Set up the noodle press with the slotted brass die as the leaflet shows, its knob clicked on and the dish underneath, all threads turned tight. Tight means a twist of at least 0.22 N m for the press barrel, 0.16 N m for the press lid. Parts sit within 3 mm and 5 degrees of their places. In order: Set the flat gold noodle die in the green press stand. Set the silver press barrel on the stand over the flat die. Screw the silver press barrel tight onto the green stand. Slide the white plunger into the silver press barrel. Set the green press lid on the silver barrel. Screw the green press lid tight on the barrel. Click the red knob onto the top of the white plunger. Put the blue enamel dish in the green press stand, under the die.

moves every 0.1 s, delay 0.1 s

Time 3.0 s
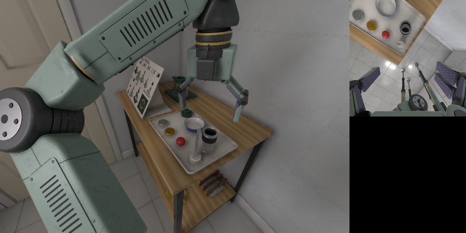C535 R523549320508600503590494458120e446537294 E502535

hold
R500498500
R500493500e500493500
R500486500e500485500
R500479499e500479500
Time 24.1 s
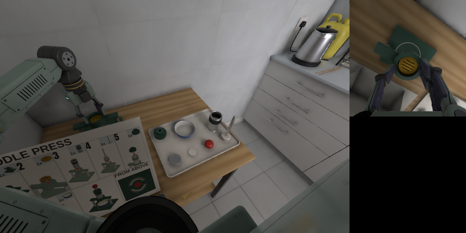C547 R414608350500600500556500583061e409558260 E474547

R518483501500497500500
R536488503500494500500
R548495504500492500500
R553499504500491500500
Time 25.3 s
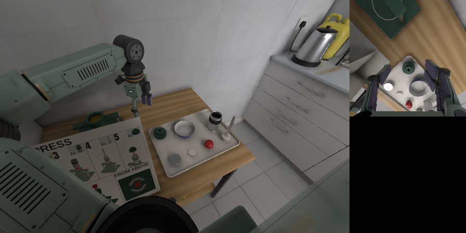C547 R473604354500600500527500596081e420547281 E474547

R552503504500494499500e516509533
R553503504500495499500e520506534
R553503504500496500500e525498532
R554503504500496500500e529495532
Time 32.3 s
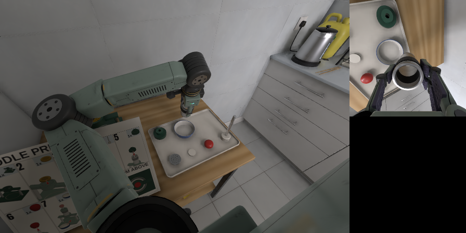C547 R516605359499592540487460591058e432567306 E474547

hold
Re499495498
Re499491497
Re498486495
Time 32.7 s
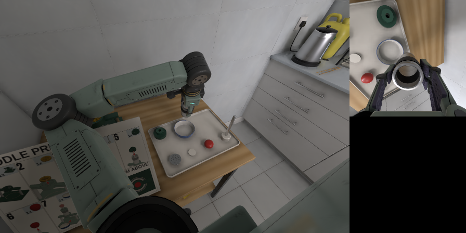C547 R516605359499592539487461591058e432565306 E474547

hold
hold
hold
hold
hold
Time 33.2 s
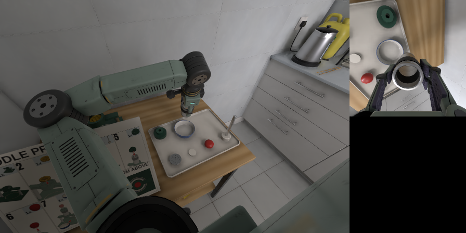C547 R516605359500592540487461591058e432562305 E474547

R500492500500514506500
R500486500500526511500
R500488500500520509500
hold
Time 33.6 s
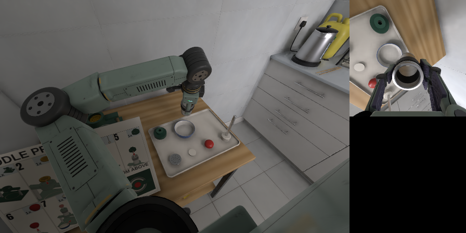C547 R516601359499592539513461591058e433560305 E474547

R500499500
hold
hold
Re499488495
Re500474490
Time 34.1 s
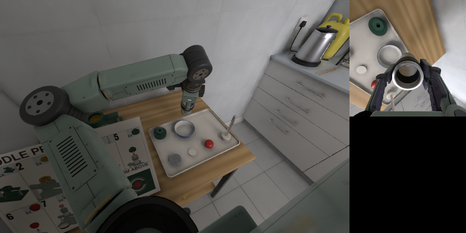C547 R517601359499592539514461591058e433558304 E474547

R500499499500501500500e501468487
Re502467486
Re504468486
hold
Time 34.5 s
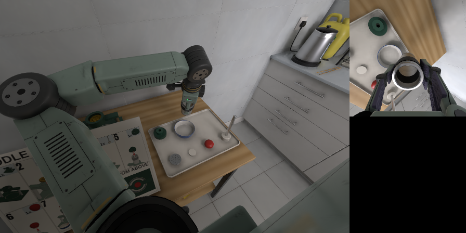C547 R516601359499592539515461591058e434544298 E474547

Re501492496
hold
hold
R499498500501499500500
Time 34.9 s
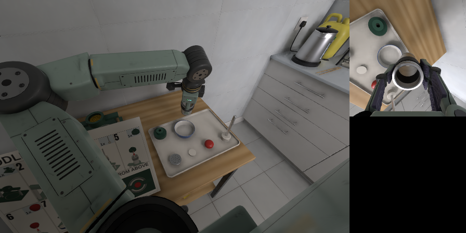C547 R516601359500592539515461591058e434542297 E474547

R492494499502498500500e493508497
R482490499504496499500e484519493
R467489498507492498500e474529485
R454488497509488498500e469523472
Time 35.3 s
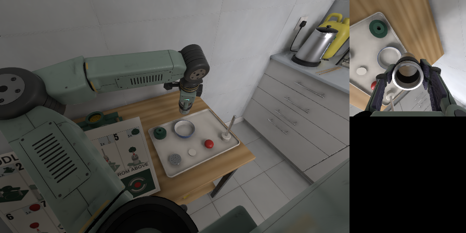C547 R511598358499590543510457590058e427549294 E474547

R447488496509487498500
R444488496509487499500
R445489496507487498500
R444489497505486497500
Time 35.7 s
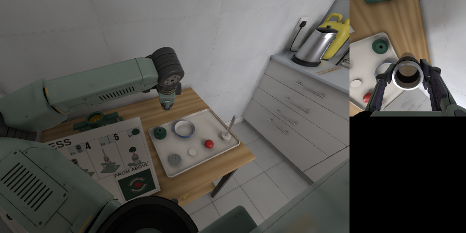C547 R488593357492584554492445583058e415554275 E474547

R444490496502485495500
R445490496500483493500
R444491495497481491500
R444492495494480490500e495499473
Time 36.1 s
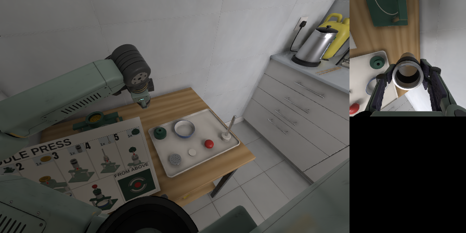C547 R464589355487584553468446577058e409559259 E474547

R444493495490479489500e499493482
R445495494488478488500
R444497494485477488500
R444499494482477488500
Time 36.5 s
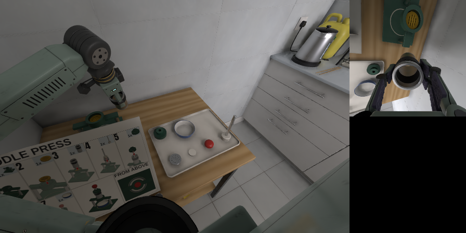C547 R440587352489593535436466569058e408556254 E474547

R448502495481478489500
R453505495482480491500e508482516
R464508496485484494500e508484514
R477508498490489497500e505493512
